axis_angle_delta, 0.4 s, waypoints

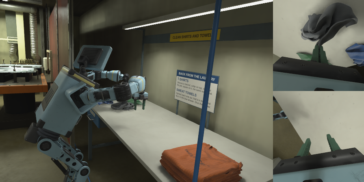R 469 -345 993, 1 0 -100, 98 -17 1, 55. L 671 262 942, 14 11 -98, -62 78 0, 3. Base. Camera -255 -1517 1404, 50 84 -20, 87 -50 6

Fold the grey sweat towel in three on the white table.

left position: -2.2 -1.5 5.3; rotation: -0.44 -0.21 0.87 4.0; gripper: 0.2
base: 0.0 0.0 0.0
